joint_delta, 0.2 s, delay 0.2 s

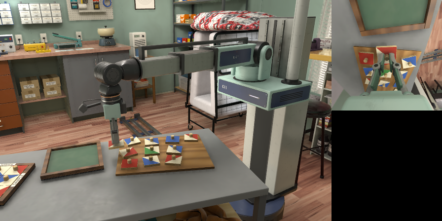R joints -10 91 157 157 0 -91 26, 809 139 78, -1 1 -100, -27 -96 0, 12. Torso joints 582. Base. Camera 1031 948 475, -44 -83 -34, -88 47 -3

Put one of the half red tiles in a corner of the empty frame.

R562499551551500506412488 B500500500
